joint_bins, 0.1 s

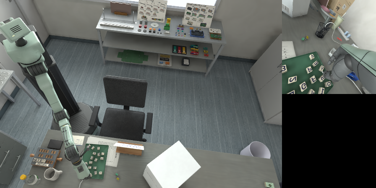R joints 6 37 71 -1 -73 0, 807 -53 81, -3 0 -100, 99 -11 -3, 14, tips 20 33 149, 20 80 150, 8 52 90, -13 48 79. Torso joints 578. Base. Camera 1165 103 1500, -43 35 -84, 57 82 5

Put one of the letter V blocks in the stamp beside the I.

128 130 123 128 132 128 33 128 128 128 128 128 128 128 128 128 128 128 128 128 128 128 128
